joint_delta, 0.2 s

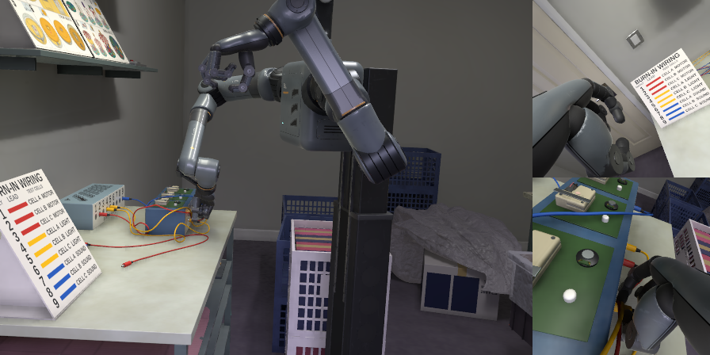R joints 69 61 -110 110 -123 79 17, 372 -279 852, 31 2 -95, -39 -91 -15, 0, tips 12 39 107, 25 59 110, 6 45 64, -14 43 56. L joints -7 57 56 136 81 -99 12, 389 440 1299, 20 -2 -98, -97 11 -20, 10, tips 18 -28 107, 26 -65 109, 6 -44 75, -13 -40 67. Torso joints 769. Base. Camera 550 1567 1307, -22 -96 -16, -98 22 4

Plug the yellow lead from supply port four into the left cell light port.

R503493505489503500490501t509518489i498476484m500500500r500500500 L501503494495497504499501t500500499i500499500m500500500r500499500
